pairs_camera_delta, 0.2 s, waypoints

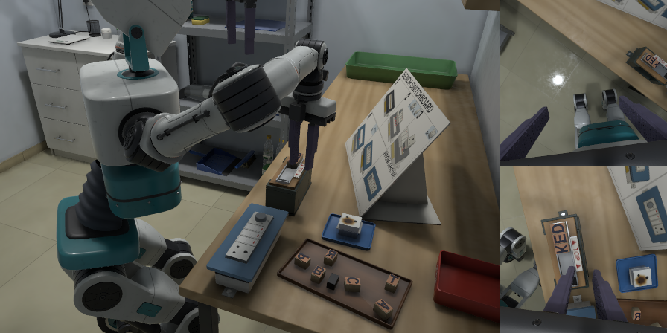R 124 -12 981, -1 87 50, 77 33 -55, 33. L -28 -345 1141, -1 87 49, 38 45 -81, 128. Base. Camera 595, 1 -87 -49

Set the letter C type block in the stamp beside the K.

R: position x=+10 y=+20 z=-35 rotation rx=-0.6 ry=+15.7 rz=+8.8 grip=-3 | L: position x=+0 y=+0 z=+1 | base forward=+0 left=+0 turn_left=+0.0
